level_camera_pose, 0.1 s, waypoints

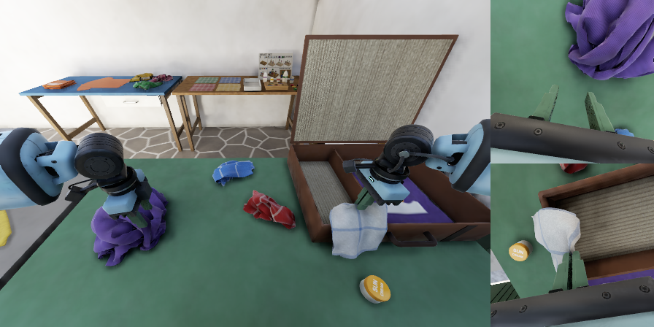R 337 404 279, -1 100 -1, -1 1 100, 3. L -279 407 247, 0 100 -1, -19 1 98, 44. Base. Head 0 41. Camera 1377, 0 66 75, 100 0 0
R584601320499600499499501600003 L430602312500600499481501598044 B500500500 E500500

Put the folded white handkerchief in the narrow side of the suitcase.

R584609332499600499499501600002 L430602312500600499482501598044 E500505
